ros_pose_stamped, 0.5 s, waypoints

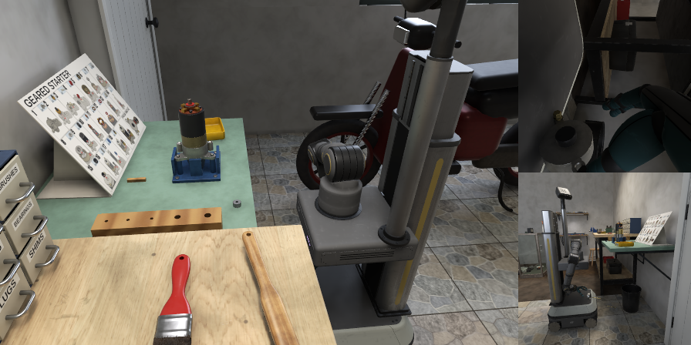R 120 -71 325, 72 -10 -69, 32 92 21, 81, tips 13 -11 103, 20 88 105, 6 90 106. Base. Camera 406 919 1379, -8 -84 -53, -100 10 0
pose: {position: {x: 0.1205, y: -0.0712, z: 0.3255}, orientation: {x: 0.195, y: 0.897, z: 0.032, w: 0.394}}
gripper: {position: 0.0806}
thumb: {thumb_x: 0.0125, thumb_y: -0.0108, thumb_z: 0.1031}
index: {index_x: 0.0204, index_y: 0.0876, index_z: 0.1049}
middle: {middle_x: 0.0056, middle_y: 0.0898, middle_z: 0.1057}
base: {forward: 0.0000, left: 0.0000, turn_left: 0.000}

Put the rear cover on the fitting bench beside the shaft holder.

pose: {position: {x: 0.1633, y: -0.0698, z: 0.2803}, orientation: {x: 0.195, y: 0.898, z: 0.033, w: 0.393}}
thumb: {thumb_x: 0.0126, thumb_y: -0.0109, thumb_z: 0.1033}
index: {index_x: 0.0204, index_y: 0.0888, index_z: 0.1048}
middle: {middle_x: 0.0055, middle_y: 0.0900, middle_z: 0.1057}
